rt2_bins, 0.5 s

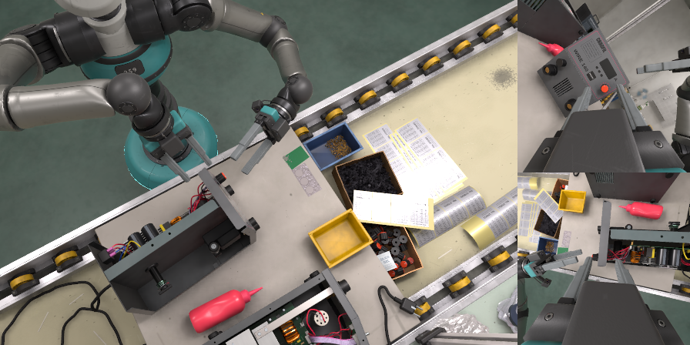R 413 70 357, 33 26 -91, 25 -95 -18, 44. L 397 173 258, 54 -84 -5, -36 -29 89, 48. Camera 748 79 1179, -32 12 -94, 36 93 0

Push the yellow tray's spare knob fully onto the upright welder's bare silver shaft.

0 126 127 132 128 128 128 115 127 132 129 128 128 128 101
